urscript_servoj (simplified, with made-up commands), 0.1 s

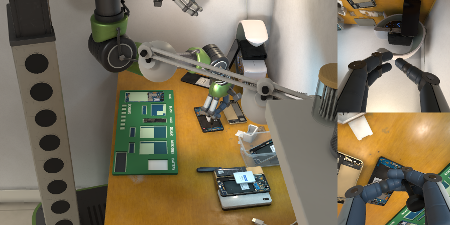R joints -13 -7 82 12 -45 160, 415 -126 49, -15 -5 -99, -87 -46 16, 0, tips 0 4 125, 12 -1 128, -12 4 128. L joints -18 -31 128 -46 -57 -61, 438 165 303, 71 -29 -64, 35 94 -4, 4, tips 0 11 146, 12 -10 147, -12 -10 147. Torso joints 792. Base. Camera -116 -1398 1054, 23 78 -58, 96 -28 0
right: servoj([-0.2353, -0.1164, 1.4233, 0.2069, -0.7940, 2.7938])
right: rq_move(255)
right: set_thumb([0.000, 0.004, 0.125])
right: set_index([0.012, -0.001, 0.128])
right: set_middle([-0.012, 0.004, 0.128])
left: servoj([-0.3176, -0.5444, 2.2378, -0.7996, -0.9899, -1.0560])
left: rq_move(247)
left: set_thumb([0.000, 0.011, 0.146])
left: set_index([0.012, -0.010, 0.147])
left: set_middle([-0.012, -0.010, 0.147])
set_torso([0.792])
set_base([0.000, 0.000, 0.0000])

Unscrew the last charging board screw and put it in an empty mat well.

right: servoj([-0.2369, -0.1142, 1.4135, 0.2073, -0.7864, 2.7936])
right: set_thumb([0.000, 0.018, 0.112])
right: set_index([0.012, -0.015, 0.119])
right: set_middle([-0.012, -0.007, 0.121])
left: rq_move(246)
left: set_thumb([0.000, 0.012, 0.146])
left: set_index([0.012, -0.011, 0.147])
left: set_middle([-0.012, -0.010, 0.146])
